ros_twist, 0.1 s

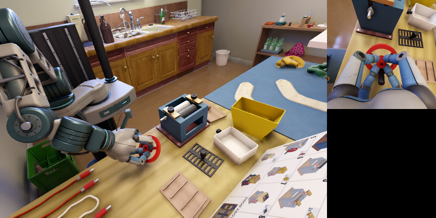R 489 -39 81, 9 64 -76, 76 -54 -36, 20, tips 0 -20 156, 20 0 157, 0 19 157, -19 0 157. Base. Camera 816 -230 524, -59 55 -60, 73 68 -10

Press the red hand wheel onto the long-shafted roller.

twist: {linear: {x: -0.037, y: 0.060, z: 0.018}, angular: {x: 0.66, y: 0.06, z: -0.09}}
gripper: {position: 0.005}
thumb: {thumb_x: 0.000, thumb_y: 0.000, thumb_z: 0.000}
index: {index_x: 0.000, index_y: 0.000, index_z: 0.000}
middle: {middle_x: 0.000, middle_y: 0.000, middle_z: 0.000}
ring: {ring_x: 0.000, ring_y: 0.000, ring_z: 0.000}
cmd_vel: {linear: {x: 0.000, y: 0.000}, angular: {z: 0.00}}
